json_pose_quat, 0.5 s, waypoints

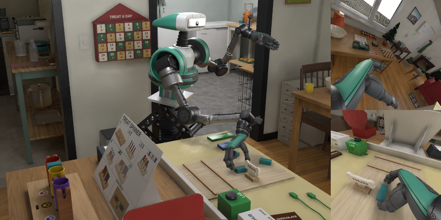R 523 -536 837, 35 -31 -88, -67 -74 0, 59, tips 15 11 124, 24 85 125, 6 85 125, -10 40 66, -22 39 60. L 477 312 1224, 55 -74 -37, -77 -63 12, 96, tips 15 12 123, 21 -106 124, 4 -106 125, -13 -107 122, -28 -104 102. Base. Camera 836 -2001 1592, -39 86 -32, 91 41 -1
{"right": {"position": [0.523, -0.536, 0.837], "rotation": [0.087, 0.906, -0.347, 0.226], "gripper": 0.059, "thumb": [0.015, 0.011, 0.124], "index": [0.024, 0.085, 0.125], "middle": [0.006, 0.085, 0.125], "ring": [-0.010, 0.040, 0.066], "little": [-0.022, 0.039, 0.060]}, "left": {"position": [0.477, 0.312, 1.224], "rotation": [0.283, 0.764, -0.323, 0.482], "gripper": 0.096, "thumb": [0.015, 0.012, 0.123], "index": [0.021, -0.106, 0.124], "middle": [0.004, -0.106, 0.125], "ring": [-0.013, -0.107, 0.122], "little": [-0.028, -0.104, 0.102]}, "base": [0.000, 0.000, 0.000]}

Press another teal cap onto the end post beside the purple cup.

{"right": {"position": [0.525, -0.538, 0.826], "gripper": 0.042, "thumb": [0.015, 0.019, 0.124], "index": [0.024, 0.074, 0.125], "middle": [0.006, 0.075, 0.125]}, "left": {"position": [0.476, 0.312, 1.224]}}
